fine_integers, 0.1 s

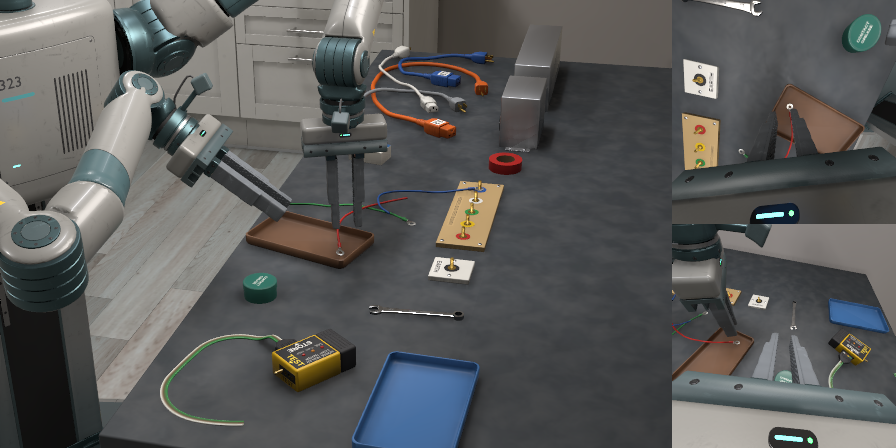R 467 178 144, 64 49 -59, 60 -80 -1, 20. L 449 328 66, 2 1 -100, -58 -81 -2, 24. Camera 1641 -739 855, -67 59 -45, 67 75 -2
46692,17787,14354,-24371,-8008,-12336,2031,44924,32795,6624,-29795,9569,-318,2364

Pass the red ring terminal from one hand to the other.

46203,18850,13360,-24645,-7852,-12304,2031,45066,31398,4312,-29729,10268,131,2364
